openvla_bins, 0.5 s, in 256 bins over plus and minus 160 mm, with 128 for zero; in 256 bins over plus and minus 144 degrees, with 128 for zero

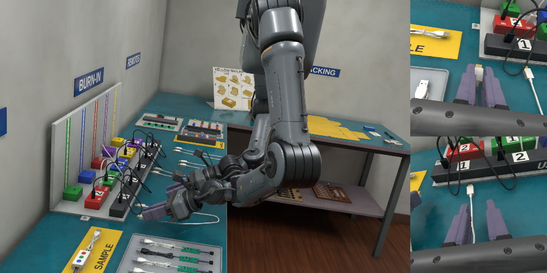R -110 180 1258, -93 38 4, -7 -28 96, 27. L -162 221 1121, -92 33 21, 12 -28 95, 15. Base. Camera 605, 14 -94 -30

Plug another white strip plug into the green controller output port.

126 135 114 130 128 128 72 129 132 115 127 131 129 0 128 128 128
